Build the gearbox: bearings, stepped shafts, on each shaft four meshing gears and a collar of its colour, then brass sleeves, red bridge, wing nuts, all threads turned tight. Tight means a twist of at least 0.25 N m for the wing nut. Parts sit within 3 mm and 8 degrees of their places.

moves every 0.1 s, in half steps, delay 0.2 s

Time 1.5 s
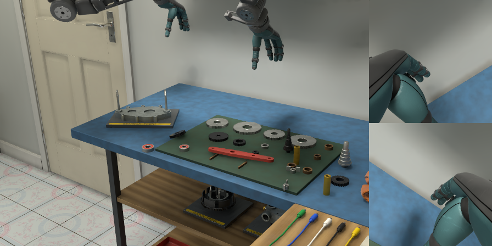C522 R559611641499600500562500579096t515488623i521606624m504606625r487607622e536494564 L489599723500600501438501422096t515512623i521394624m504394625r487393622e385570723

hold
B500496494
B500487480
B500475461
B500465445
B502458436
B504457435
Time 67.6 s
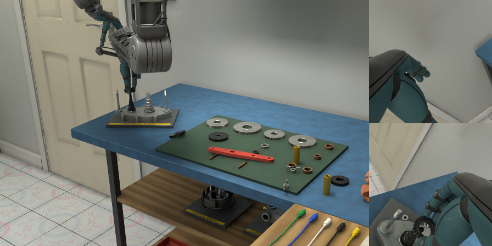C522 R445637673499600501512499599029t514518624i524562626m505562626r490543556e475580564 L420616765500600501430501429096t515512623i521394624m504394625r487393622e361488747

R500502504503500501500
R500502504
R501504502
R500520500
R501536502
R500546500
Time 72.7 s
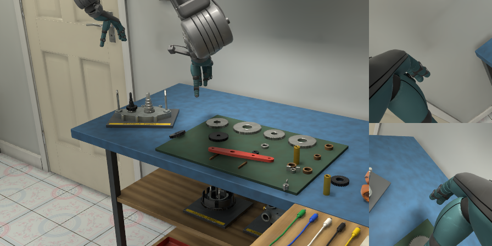C522 R510634649499600501521499598096t515488623i524605625m506606625r490540566e511562538 L420616765500600501430501429096t515512623i521394624m504394625r487393622e361488747

R620528454498504501500
R617530453500504500500
R610544457499504498500
R593556463499504498500
R557562480
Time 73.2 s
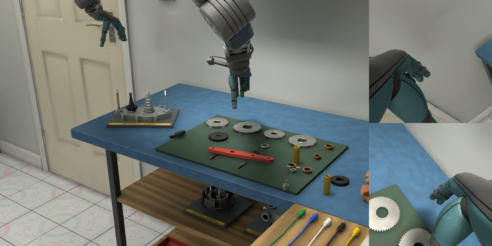C522 R540642637500600500524500597096t515488623i524605625m506606625r490540566e523551535 L420616765500600501430501429096t515512623i521394624m504394625r487393622e361488747

R523556492500502500500
R500536500
hold
hold
R500500500
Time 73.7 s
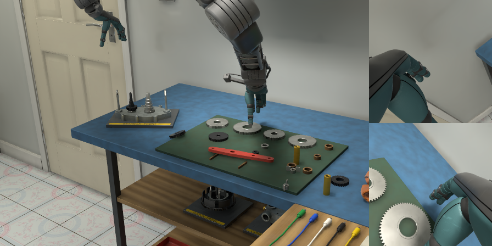C522 R550654633500600500526500597096t515488623i524605625m506606625r490540566e526552540 L420616765500600501430501429096t515512623i521394624m504394625r487393622e361488747

hold
R492508502
R477522502
R470532503503500501500
R477534502
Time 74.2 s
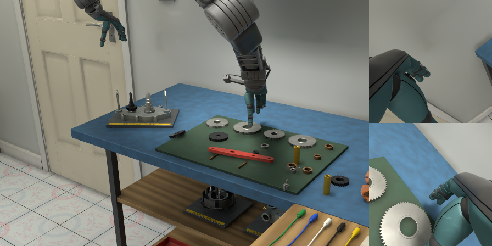C522 R549655633500600500526500597096t515488623i524605625m506606625r490540566e526553540 L420616765500600501430501429096t515512623i521394624m504394625r487393622e361488747

R491530500
R496528500
R498522501
hold
hold
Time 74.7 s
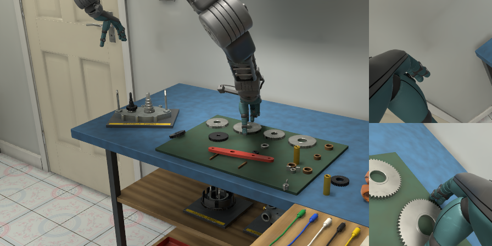C522 R545663633500600501526499597096t515488623i524605625m506606625r490540566e522557542 L420616765500600501430501429096t515512623i521394624m504394625r487393622e361488747

Rm500502500
hold
Rt500504502i500495501m500495501
R499504498500500500500m500494501
Rt500506501i500496500m500494500
R500504496500500500500t500506501i500501499
Rt500503501i500505498m500495500
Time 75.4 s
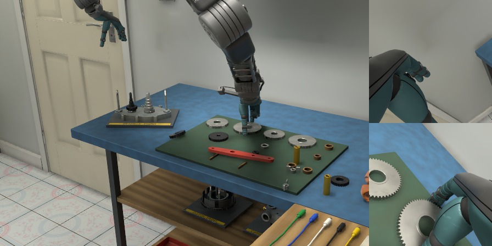C522 R545663634500600503525497597094t515490624i524597627m506602625r490540566e522558543 L420616765500600501430501429096t515512623i521394624m504394625r487393622e361488747

R500504496t500500501i500507498m500494500
Rm500494500
hold
Rm500494500
Rm500494501
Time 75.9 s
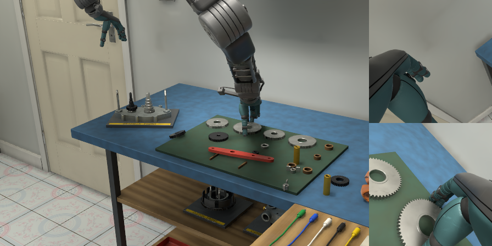C522 R545663634500600503525497597094t515491624i523603625m507597625r490540566e522558543 L420616765500600501430501429096t515512623i521394624m504394625r487393622e361488747

R498504496m500494501
Rt500507502i500498501m500496501
Rt500518503i500493502m500492500r500501498
Rt501528504i500488503m499487500r500500497
Rt501528503i499489502m499485499
Rm499484499r500500497
R499488498m500483499r500500497
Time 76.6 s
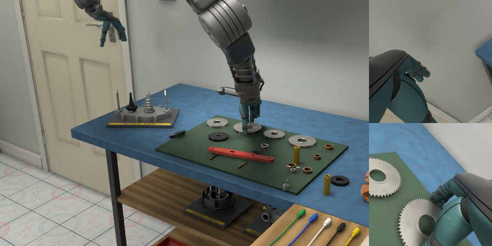C522 R545663634500600503525498597086t515495625i524597627m506596625r490540563e522558543 L420616765500600501430501429096t515512623i521394624m504394625r487393622e361488747

R499458498t501526502i500493502
R484426508500498500500i500492502r500500497
R457404522
R422406537500496500500e481490469
R398424546502494499500t499524502r500501498
